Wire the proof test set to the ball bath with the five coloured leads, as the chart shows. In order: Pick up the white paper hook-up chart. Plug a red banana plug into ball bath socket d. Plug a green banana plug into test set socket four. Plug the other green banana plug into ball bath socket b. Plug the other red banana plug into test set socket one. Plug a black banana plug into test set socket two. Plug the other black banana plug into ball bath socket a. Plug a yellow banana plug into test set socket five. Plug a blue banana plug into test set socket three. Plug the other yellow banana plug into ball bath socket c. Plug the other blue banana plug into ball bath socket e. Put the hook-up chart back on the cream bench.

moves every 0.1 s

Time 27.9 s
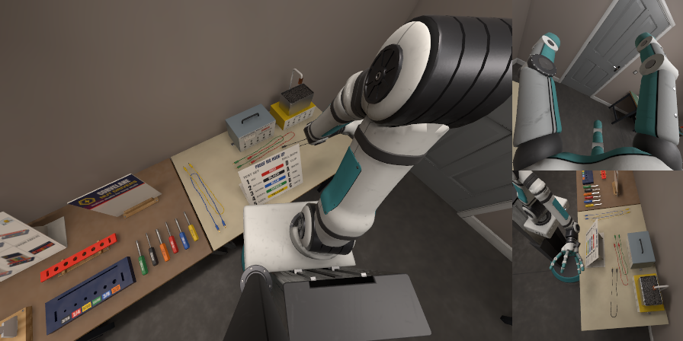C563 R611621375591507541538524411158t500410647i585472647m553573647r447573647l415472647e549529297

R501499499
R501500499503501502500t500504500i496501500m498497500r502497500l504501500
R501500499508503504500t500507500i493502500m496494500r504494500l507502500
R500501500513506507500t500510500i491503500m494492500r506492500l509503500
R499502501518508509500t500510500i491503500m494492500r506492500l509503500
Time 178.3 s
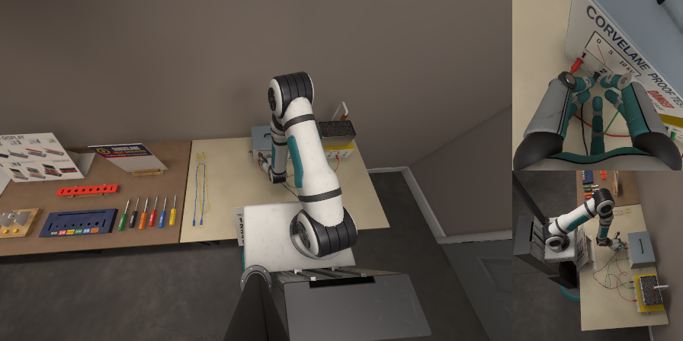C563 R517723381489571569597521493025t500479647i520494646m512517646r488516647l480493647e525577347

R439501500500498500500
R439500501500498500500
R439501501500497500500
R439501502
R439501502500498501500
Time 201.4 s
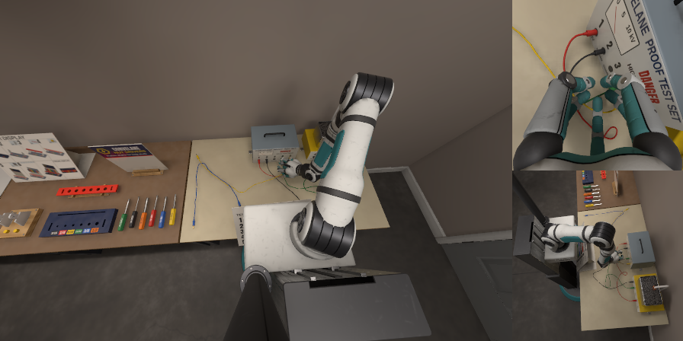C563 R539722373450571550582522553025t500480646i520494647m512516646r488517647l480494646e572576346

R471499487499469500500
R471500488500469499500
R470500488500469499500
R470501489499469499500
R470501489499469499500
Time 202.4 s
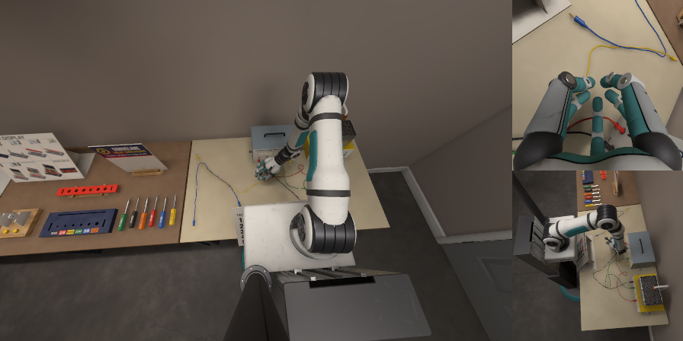C563 R505723359437573474484521597025t500480646i520494647m512516646r488517647l480494646e545578351

R469501488501470499500
R470502488501470499500
R470502487501470500500
R470503486501470500500
R470504485501470499500
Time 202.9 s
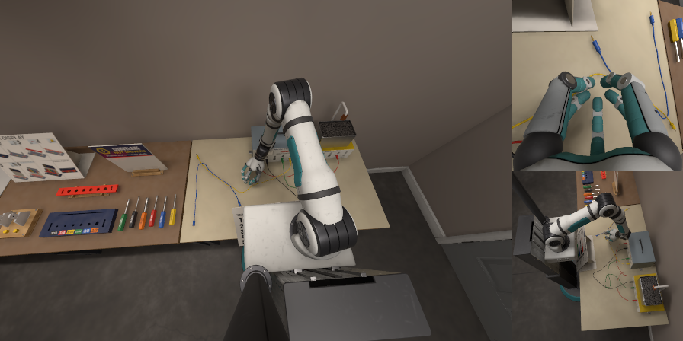C563 R489725351463575445434520572025t500480646i520494647m512516646r488517647l480494646e523583350

R471505485501471499500
R475507485501473500500
R479508485501475501500
R484509486501479500500
R489510487501484500500
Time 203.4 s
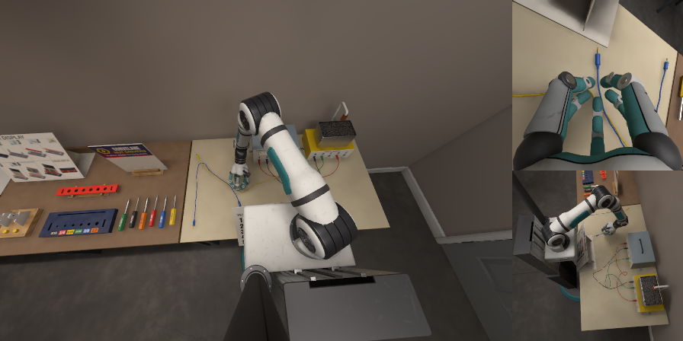C563 R477730343494576435407520532025t500480646i520494647m512516646r488517647l480494646e504591344

R494509489500488500500
R497508492500491500500
R499505495501495501500
R500502497501498501500
hold
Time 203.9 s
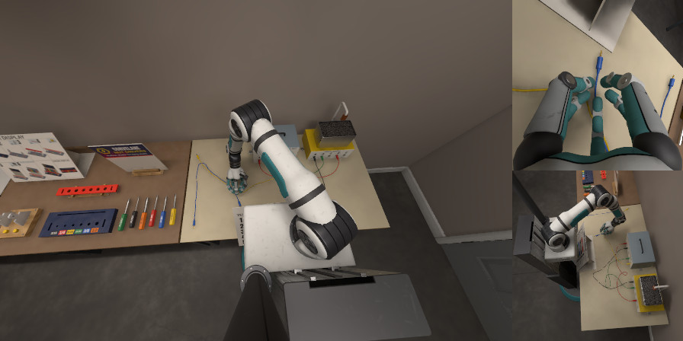C563 R475734339503577436404519518025t500480646i520494647m512516646r488517647l480494646e499594342

hold
hold
R503503487
R504507475500499500500
R504510471500498499500
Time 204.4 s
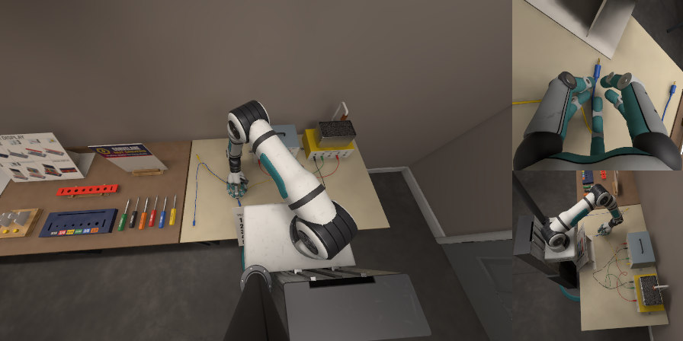C563 R476736332504577436403520517025t500480646i520494647m512516646r488517647l480494646e498594340

R503512474
R503511481500499500500
R502509489
R502506494
R501504497
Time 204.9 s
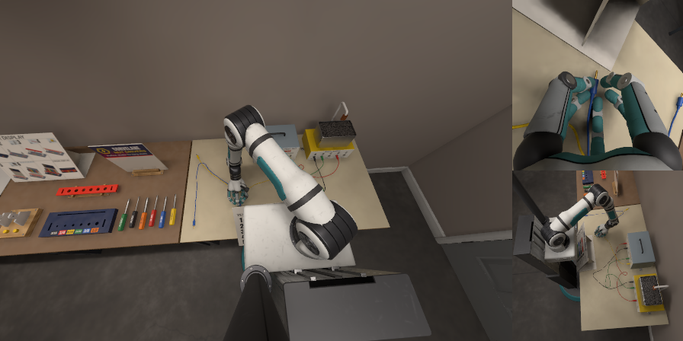C563 R477741325506577436403520516025t500480646i520494647m512516646r488517646l480494646e494597339

R501502498
Rl500500501
Rl499500501
hold
Rr498501501l498500501
hold
Rt500501500i498501500m499499500r499500501l499501501
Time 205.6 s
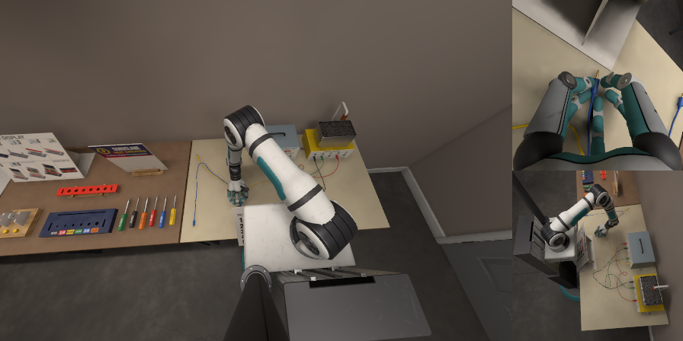C563 R477742325505577436403520516024t500480646i520494647m512516646r489516646l482494646e494597339

Rt500505500i495502500m497496500r501497501l503502501
Rt500508500m495494500r503494501
Rt500504500i495502500m497496500r502496500l504502500
R501500499t500505500i494502500m497496500r503495500l500501500
Rt500501500i498500499m499499499r501497499l502501499
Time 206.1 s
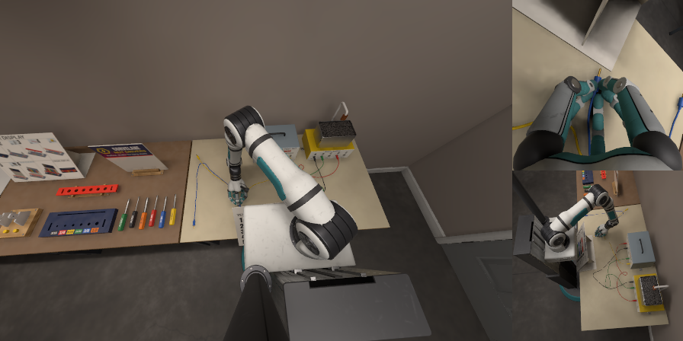C563 R477742325506577436403520516011t500487646i513496647m508511647r493512647l485494647e494598339

Rt500504498i494502496m496495497r504493496l506503497
Rt500505497i493502495m495493496r505491495l509504496
hold
Rm496495497
hold
hold
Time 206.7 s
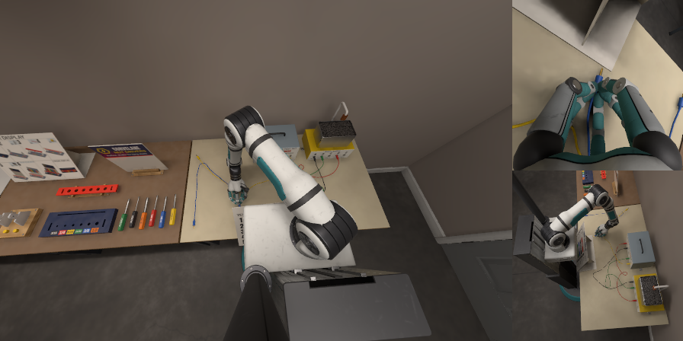C563 R477742325506577436403520516006t500489645i511496645m507508646r494510646l488494646e494598339

hold
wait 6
R501497499
R501493499
R501487499
R501482499
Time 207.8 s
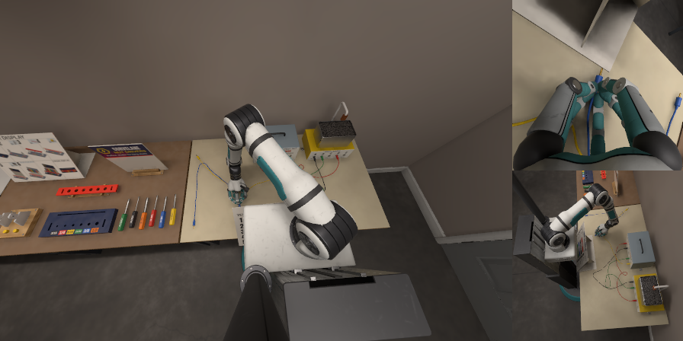C563 R477739325506577436403520516006t500489645i511496645m507508646r494510646l488494646e495595338

R501479500
R501479499
R501484499
R501491499
R501495500
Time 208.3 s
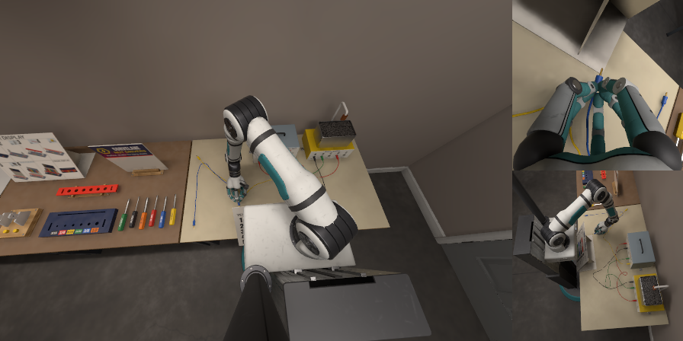C563 R477731325505577436403520516006t500489645i511496645m507508646r494510646l488494646e496587337

R501498499
hold
hold
hold
R501497500500506500500
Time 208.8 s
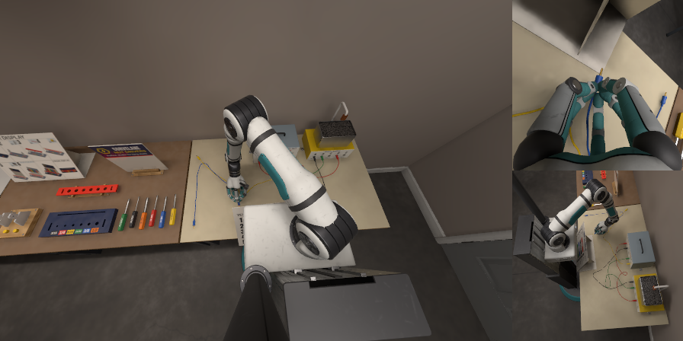C563 R477730325505577436404520517006t500489645i511496645m507508646r494510646l488494646e496587337

R502494500500512500500
R504492501500518500500
R505492502500524500500
R507492504500529500500
R508491505501532500500
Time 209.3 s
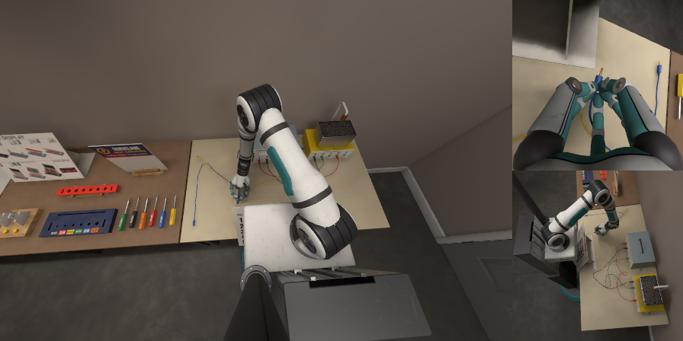C563 R478727327477577440420521556006t500489645i511496645m507508646r494510646l488494646e505581340

R509492506501534500500
R511493507500534500500
R512494508500533500500
R512494509501533500500
R513495510501534500500
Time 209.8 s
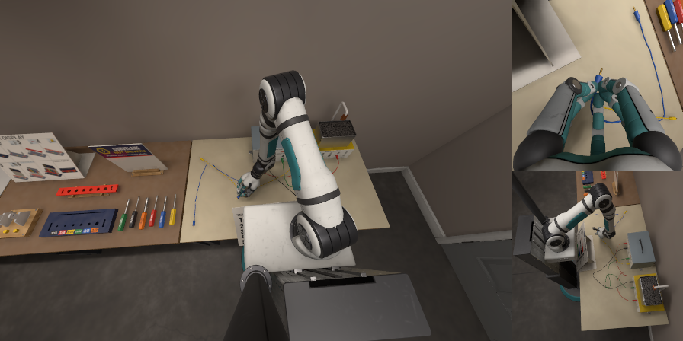C563 R483723333446577466470520593006t500489645i511496645m507508646r494510646l488494646e519574344

R513495510501534499500
R514496511500534499500
R515497512500533500500
R516497513500533500500
R517497513500534499500
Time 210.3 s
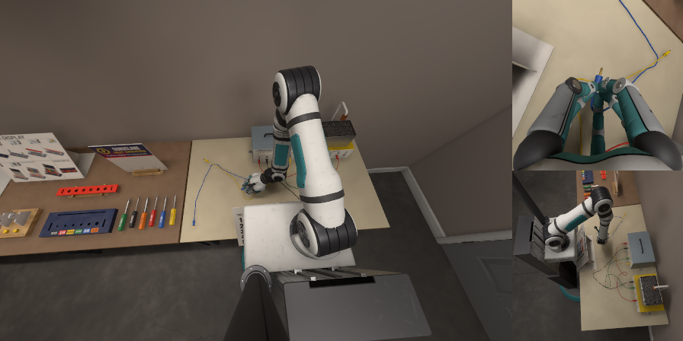C563 R489722340437578500526521594006t500489645i511496645m507508646r494510646l488494646e527571345

R518498514500534499500
R519499514501533499500
R520500515501533499500
R521501516500533499500
R522501518500533500500
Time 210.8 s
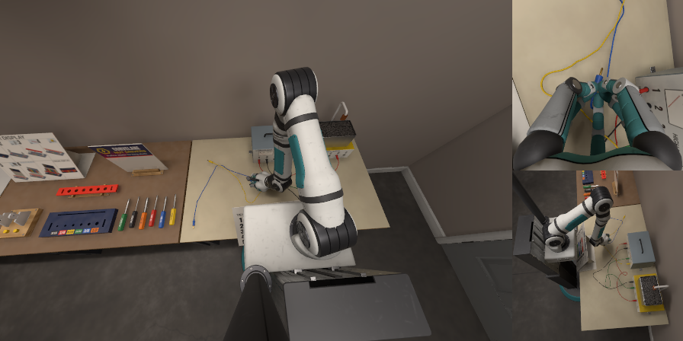C563 R501722351454579539581520555006t500489645i511496645m507508646r494510646l488494646e526573345

R523502519501533500500
R525504520501533500500
R527505521501532500500
R529507523502531501500
R531509524503530501500
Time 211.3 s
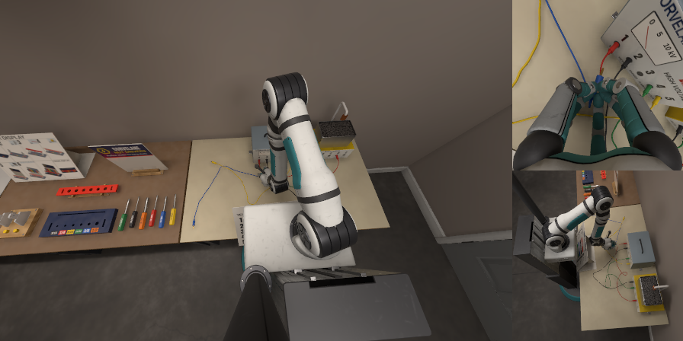C563 R517725364484578560598521500006t500489645i511496645m507508646r494510647l488494646e521576346

R531512525503526500500
R529514525503521500500
R524514524503516500500
R519513523503511500500
R512510520502506500500
